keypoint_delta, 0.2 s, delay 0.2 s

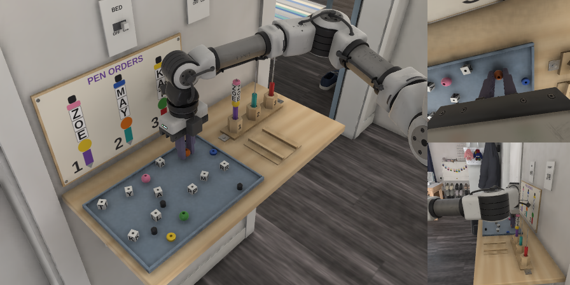R -70 644 728, 0 100 0, 70 0 72, 18. Camera 670, 0 65 76, 100 1 0

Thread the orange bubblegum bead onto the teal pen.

R535433520511500513486500487
